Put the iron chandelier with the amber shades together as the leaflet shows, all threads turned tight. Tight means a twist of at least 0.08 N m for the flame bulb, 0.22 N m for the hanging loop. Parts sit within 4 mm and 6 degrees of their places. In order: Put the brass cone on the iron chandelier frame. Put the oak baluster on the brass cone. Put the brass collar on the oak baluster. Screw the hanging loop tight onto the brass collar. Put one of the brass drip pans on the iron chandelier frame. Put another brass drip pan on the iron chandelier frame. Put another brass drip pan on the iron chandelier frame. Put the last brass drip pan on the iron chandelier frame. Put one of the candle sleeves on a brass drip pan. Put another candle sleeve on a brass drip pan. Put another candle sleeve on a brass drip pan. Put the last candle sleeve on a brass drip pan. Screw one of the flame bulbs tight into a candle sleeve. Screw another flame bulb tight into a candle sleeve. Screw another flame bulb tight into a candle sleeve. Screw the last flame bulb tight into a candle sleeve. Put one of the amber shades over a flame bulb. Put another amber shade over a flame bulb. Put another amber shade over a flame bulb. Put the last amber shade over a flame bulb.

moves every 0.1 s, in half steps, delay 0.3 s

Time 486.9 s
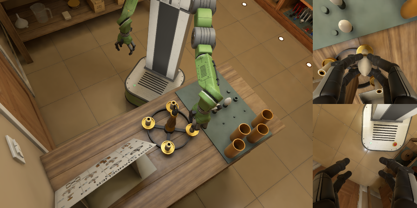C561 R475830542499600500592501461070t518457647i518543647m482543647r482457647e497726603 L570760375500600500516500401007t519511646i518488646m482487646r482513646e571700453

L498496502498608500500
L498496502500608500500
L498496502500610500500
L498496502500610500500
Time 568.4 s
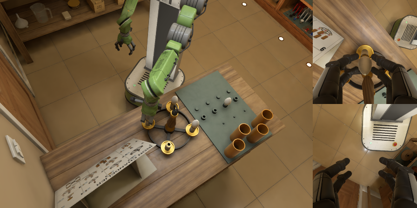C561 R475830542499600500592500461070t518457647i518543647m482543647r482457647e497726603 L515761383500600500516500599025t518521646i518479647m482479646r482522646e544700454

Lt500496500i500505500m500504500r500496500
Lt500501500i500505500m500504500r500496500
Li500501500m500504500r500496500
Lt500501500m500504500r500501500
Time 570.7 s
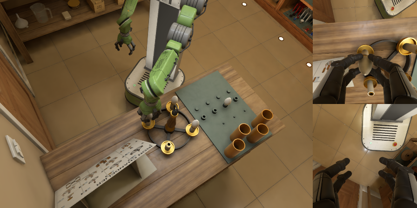C561 R475830542500600500592500461070t518457647i518543647m482543647r482457647e497726603 L515761383500600500593500536010t518514646i518488647m482488646r482513646e544700454

L504498502498608500500
L504498502498606500500
L504498502500606500500
L504498502500606500500
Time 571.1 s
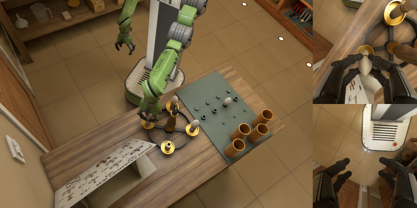C561 R475830542500600500592500461070t518457647i518543647m482543647r482457647e497726603 L515761383499600500591501458010t518514646i518488647m482488646r482513646e545698454

L504498500498606500500
L504498500498608500500
L502498500500608500500
L502498500500606500500
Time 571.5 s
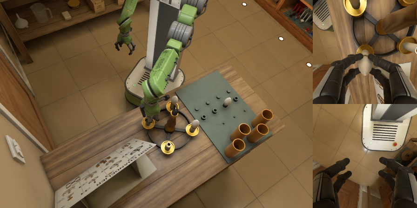C561 R475830542500600500592500461070t518457647i518543647m482543647r482457647e497726603 L515761383499600501534501406010t518514646i518488647m482488646r482513646e545697454

L502498500498606500500
L502498500498608500500
L502498500500602500500
L502498500500580500500
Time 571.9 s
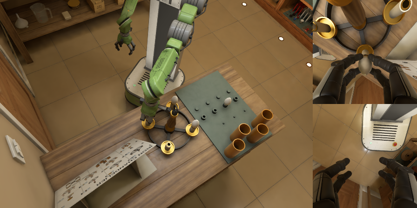C561 R475830542500600500592500461070t518457647i518543647m482543647r482457647e497726603 L515761383500600501456501410010t518514646i518488646m482488646r482513646e544695454

L502498500500556500500
L502498502500544500500
L502498502500542500500
L502498502498542502500
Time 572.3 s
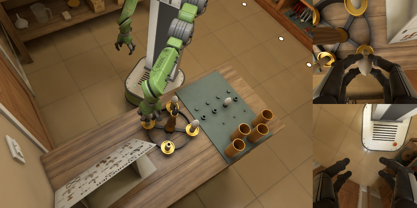C561 R475830542500600500592500461070t518457647i518543647m482543647r482457647e497726603 L515761383500600501408501461010t518514646i518488647m482488646r482514646e544694454

L500498500498542502500
L500496500500542500500
L500496500500542500500
L500496500500532500500
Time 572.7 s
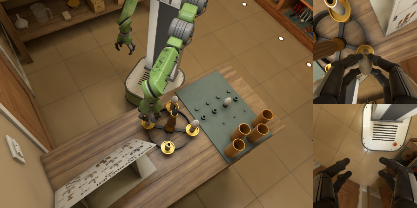C561 R475830542500600500592500461070t518457647i518543647m482543647r482457647e497726603 L515761383501600501401501488009t519513646i518488647m482491645r482514646e544693454

L498496500500522500500
L500498502500496500500
hold
hold
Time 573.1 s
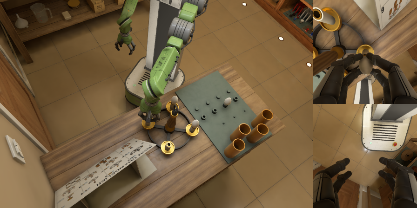C561 R475830542499600500592500461070t518457647i518543647m482543647r482457647e497726603 L515762383500600500402500518006t521510645i518488647m482495644r482513646e545693454

hold
hold
Lt498498499m500503498
Lt498501499i500507496m500498499r500495497
Lt498507501i500497499m500489502r500504500
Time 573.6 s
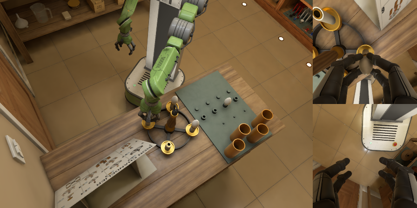C561 R475830542499600500592500461070t518457647i518543647m482543647r482457647e497726603 L515762383500600500401500516006t522511645i518488647m482495644r482512646e545693454

L500498502500502500500t497512502i500490500m500483503r500510501
Lt497512502i500489500m500483503r500511501
Lt498509501i500490501m500488502r500510501
Lt499503500i500496500m500495500r500505500
Lm500499500r500501500
Lt500499500r500499500
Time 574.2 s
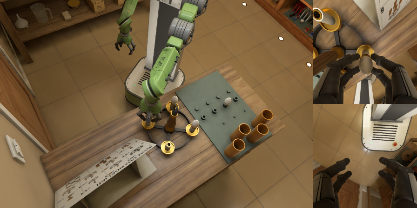C561 R475830542500600500592500461070t518457647i518543647m482543647r482457647e497726603 L515762383500600500401500517027t519522646i518479646m482479646r482521646e545693454

hold
Lt500499500
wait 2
L500474504
L502448508
L511428528500498500500t500497499i500505499m500505499r500494499
L523422551502496500500t500499500i500501500m500501500r500499500
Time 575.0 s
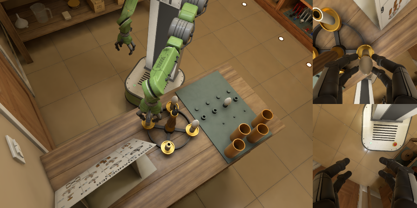C561 R475830542500600500592500461070t518457647i518543647m482543647r482457647e497726603 L515761383500600500401500517030t518523646i518477646m482477646r482523647e545693454

L548432565500492500500t500497499i500504499m500504499r500495499
L572450568502490500500t500501501i500498501m500498501r500502501
L590470560504490498500
L601482545504490498500i500498501
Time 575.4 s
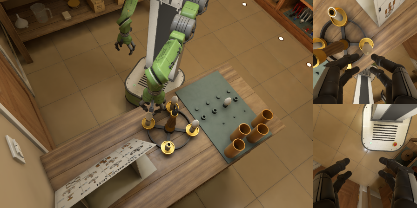C561 R475830542500600500592500461070t518457647i518543647m482543647r482457647e497726603 L519746390500600499401500515026t518522646i518479646m482479646r482520646e547693460

L607492535504488498500m500499500r500502500
L609498527502488498500
L611504523502488498500
L613506521502488498500
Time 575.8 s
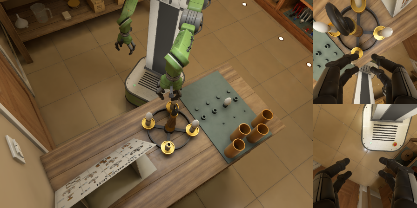C561 R475830542500600500592500461070t518457647i518543647m482543647r482457647e497726603 L538740402499600499400499507029t518522647i518478647m482478647r482522647e557696473

L615508519502490498500
L612510517502490498500
L612514515502488498500
L612516515500488498500
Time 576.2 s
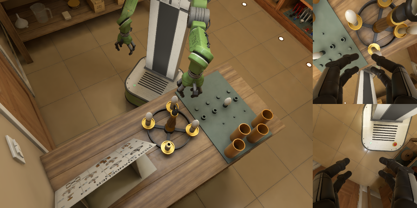C561 R475830542500600500592500461070t518457647i518543647m482543647r482457647e497726603 L562741406499600499400499499029t518522647i518478647m482477647r482523647e567697480

L610518515500488498500
L608520515500490500500
L608522515500490498500
L605528519500490498500
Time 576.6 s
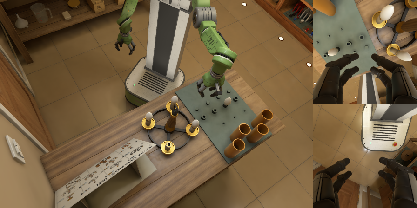C561 R475830542499600500592500461070t518457647i518543647m482543647r482457647e497726603 L586744409500600500400500490029t518522647i518478647m482477647r482523647e575698484

L599536521500490498500
L591544522500490498500
L562548516
L532544509
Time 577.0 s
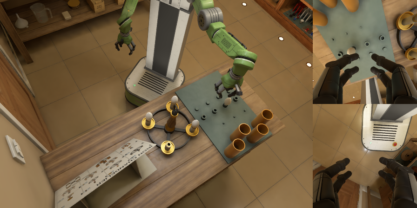C561 R475830542499600500592500461070t518457647i518543647m482543647r482457647e497726603 L606749412499600500401499484029t518522647i518478647m482477647r482523647e582700484

L510528506
hold
hold
hold
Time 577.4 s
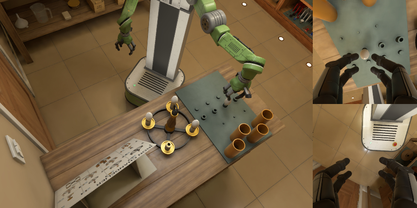C561 R476830542499600500592501461070t518457647i518543647m482543647r482457647e497726603 L621760416500600500402500479029t518522647i518478647m482477647r482523647e587704484

hold
hold
L500516500
L498534498
L498546500
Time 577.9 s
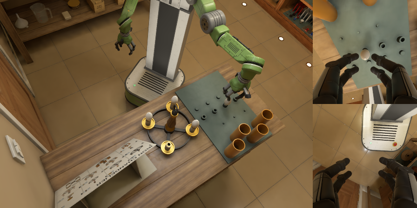C561 R475830542499600500592501461070t518457647i518543647m482543647r482457647e497726603 L621760416500600500402500479029t518522647i518478647m482477647r482523647e587705485

L498550500
L500548502
L500538502t500497500i500503500m500503500r500497500
L498520502t500494500i500505500m500505500r500495500
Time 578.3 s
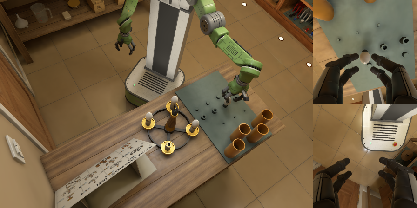C561 R475830542499600500592501461070t518457647i518543647m482543647r482457647e497726603 L621766415500600500402500479029t518522647i518478647m482477647r482523647e587707485

L498506502i500505500m500505500r500495500
L498502502t500494500i500505500m500505500r500495500
Lt500494500i500505500m500505500r500494500
Lt500494500i500505500m500505500r500495500
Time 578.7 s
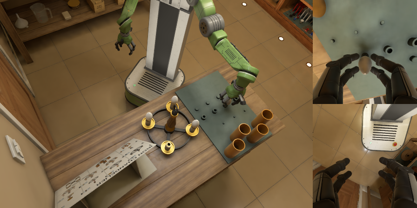C561 R475830542499600500592501461070t518457647i518543647m482543647r482457647e497726603 L621775415500600500402500479024t518520647i518480647m482479647r482521647e587710485

Lt500499500i500505500m500501500r500494500
Lt500498499i500503499m500504499r500496499
Lt500494497i500508496m500509496r500492496
Lt500492496i500510495m500513495r500489495
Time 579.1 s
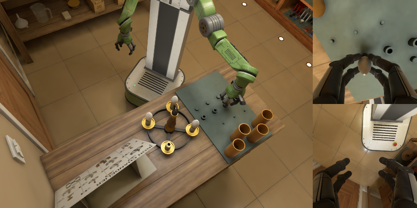C561 R475830542499600500592501461070t518457647i518543647m482543647r482457647e497726603 L620775415500600500402500479012t518513647i518485647m482484647r482516647e587711485

Li500509496
Lt500494498m500511496
Li500508497m500510496
hold
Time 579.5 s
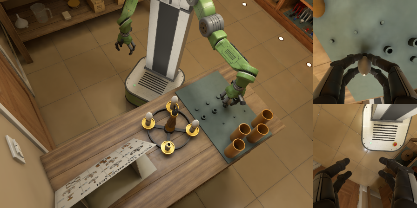C561 R475830542499600500592501461070t518457647i518543647m482543647r482457647e497726603 L620775415500600500402500479008t519511646i518487646m482485646r482514647e587711485

hold
L498498502
hold
hold
hold
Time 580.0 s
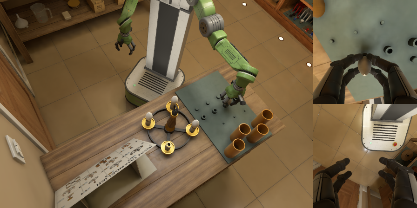C561 R475830542499600500592501461070t518457647i518543647m482543647r482457647e497726603 L620775415500600500402500479007t519511646i518488646m482485646r482514647e587711485

L498472502
L496448500500498500500
L486438498500492500500
L472440499500484502500
L464452497500474502500
L464466497502464500500
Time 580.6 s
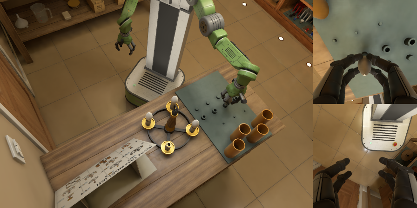C561 R475830542499600500592501461070t518457647i518543647m482543647r482457647e497726603 L620770415500600500402500479007t519511646i518488646m482485646r482514647e586709485

L466476497502460500500
L466480495500462500500
L466482495500462500500
L464486497500460500500
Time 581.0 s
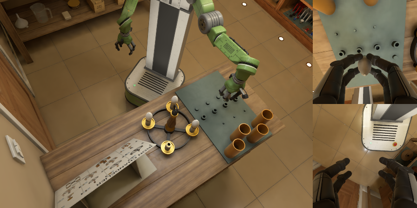C561 R475830542499600500592501461070t518457647i518543647m482543647r482457647e497726603 L614760415500600500408500461007t519511646i518488646m482485646r482514647e584706485

L464488497500460502500
L466490499500462502500
L466490497500462500500
L466492497500462500500
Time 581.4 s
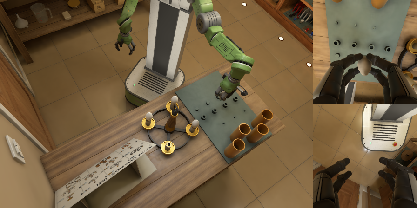C561 R475830542499600500592501461070t518457647i518543647m482543647r482457647e497726603 L606756413500600500423500436007t519511646i518488646m482485646r482514647e582707485

L466492497500462500500
L466494497500462502500
L464494497500462502500
L466494497500462500500
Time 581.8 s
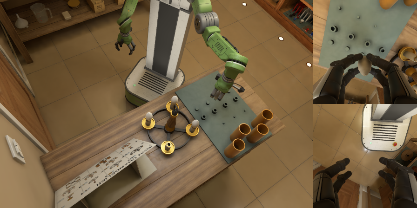C561 R475830542499600500592501461070t518457647i518543647m482543647r482457647e497726603 L599754412500600500445500417007t519511646i518488646m482485646r482514647e579708485

L466496497500462500500
L466498497500460500500
L466498497500460500500
L466498497500462500500
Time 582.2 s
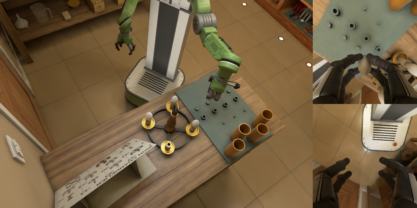C561 R475830542499600500592501461070t518457647i518543647m482543647r482457647e497726603 L591753411500600500471500404007t519511646i518488646m482485646r482514647e577709485

L466500497500462502500
L466504497500462502500
L466506497500462500500
L466508497500462500500
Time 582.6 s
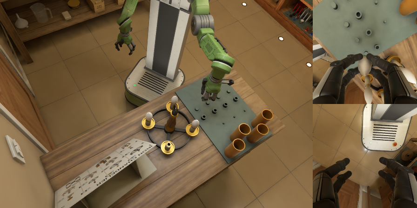C561 R475830542499600500592501461070t518457647i518543647m482543647r482457647e497726603 L585753410500600500497500400007t519511646i518488646m482485646r482514647e575711484

L466512497500462500500
L466520499500464500500
L472528499500476500500
L478536501500490502500
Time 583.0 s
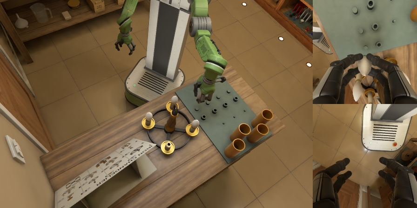C561 R475830542499600500592501461070t518457647i518543647m482543647r482457647e497726603 L577755409500600500529500404007t519510646i518488646m482485646r482514647e573713483

L488524500
hold
hold
hold
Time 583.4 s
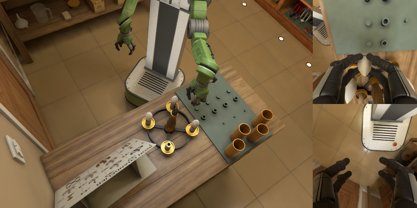C561 R475830542499600500592500461070t518457647i518543647m482543647r482457647e497726603 L571761408500600500546500411007t519510646i518488646m482485646r482514647e571717483

L500498502
B500501500
B505508500
B512521500
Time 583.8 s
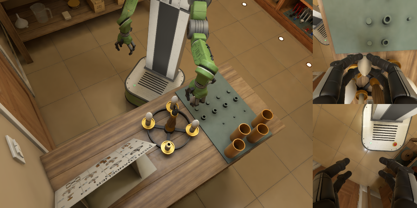C561 R475830542499600500592500461070t518457647i518543647m482543647r482457647e497726603 L570762408500600500546500411007t519510646i518488646m482485646r482514647e571717483

L504502496500500500500 B520534500
B525542500
B527545500
B524541500
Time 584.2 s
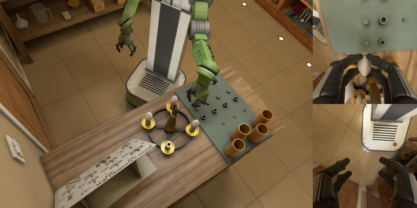C561 R478830537500600499592500461070t518457647i518543647m482543647r482457647e499726599 L572761404500600499546499411007t519510646i518488646m482485646r482514647e573717479

B518531500
B509516499
hold
hold
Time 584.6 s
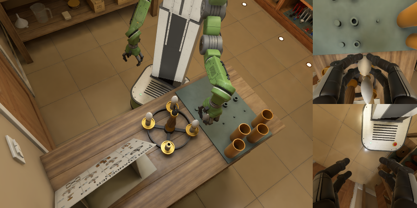C561 R491830517499600501592501461070t518457647i518543647m482543647r482457647e510726581 L586763383499600501546501411007t519510646i518488646m482485646r482514647e584717461

hold
hold
hold
hold
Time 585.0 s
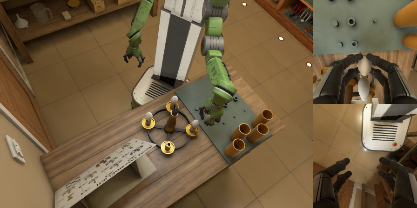C561 R491830517500600500592500461070t518457647i518543647m482543647r482457647e514726578 L585761384500600499546499411007t519510646i518488646m482485646r482514647e586717458

hold
hold
hold
R498500504 L496492506
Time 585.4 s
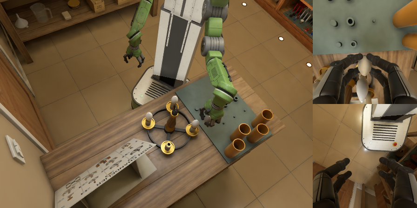C561 R492830516499600500592501461070t518457647i518543647m482543647r482457647e513726578 L586762382500600500546500411007t519510646i518488646m482485646r482514647e586717457

L498476500
L498456492
L493434476
L483424458
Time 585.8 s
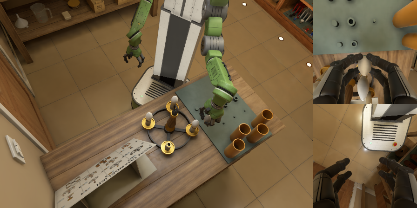C561 R491830516500600500592500461070t518457647i518543647m482543647r482457647e513726578 L586762382500600500546500411007t519510646i518488646m482485646r482514647e587717457

Re500500500 L465430443e486436438
L448446435
L428466438
L415484444
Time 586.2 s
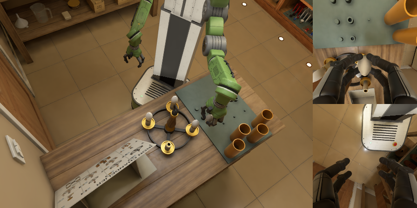C561 R491830516499600500592501461070t518457647i518543647m482543647r482457647e513726577 L583747375500600500546500411007t519510646i518488646m482485646r482514647e586710451

L407496454
L401504465
L399512473
L401518475
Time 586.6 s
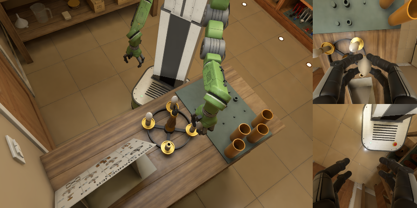C561 R491830516499600500592501461070t518457647i518543647m482543647r482457647e513726578 L567742362500600501546501411007t519510646i518488646m482485646r482514647e579700437

L407530474
L417540472
L443546479
L470542489
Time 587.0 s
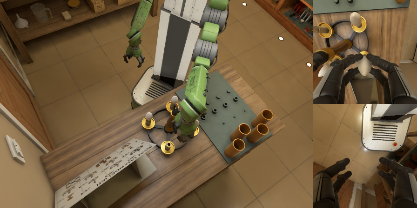C561 R491830516499600500592501461070t518457647i518543647m482543647r482457647e513726578 L546745355500600501546501411007t519510646i518488646m482485646r482514647e569696428

L490526496
L498508500
hold
hold
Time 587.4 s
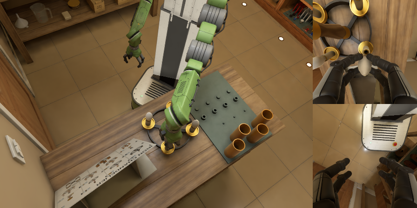C561 R491830516500600500592500461070t518457647i518543647m482543647r482457647e513726578 L536754351500600501546501411007t519510646i518488646m482485646r482514647e562691423

hold
hold
L502500502
L504500500
hold
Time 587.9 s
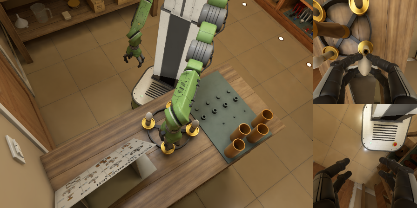C561 R491830516499600500592500461070t518457647i518543647m482543647r482457647e513726578 L536754351500600500546500411007t519510646i518488646m482485646r482514647e562692423

hold
hold
L502498504
L506500506498500502500
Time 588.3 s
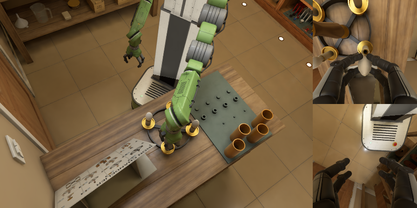C561 R491830516499600500592500461070t518457647i518543647m482543647r482457647e513726578 L536755350500600500546500411007t519510646i518488646m482485646r482514647e562692423

L510502506
L512504506498500504500
L512504506
L512506506500500504500
